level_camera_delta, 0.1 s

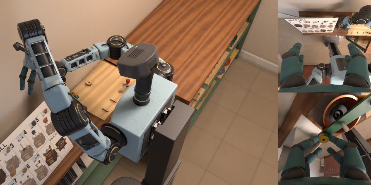R -238 1401 1065, 9 95 -30, 96 0 30, 22, tips 18 -21 131, 19 17 131, -19 15 131, -19 -15 131. L -274 989 891, 0 100 0, 51 0 86, 112, tips 19 66 131, 19 -66 131, -19 -66 131, -19 66 131. Base. Camera 1572, 7 76 65, 100 -9 0

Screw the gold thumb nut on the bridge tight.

R500501500500500500482t500523490i500470483m500472484r500527484 L500500500500500500500 B500500500
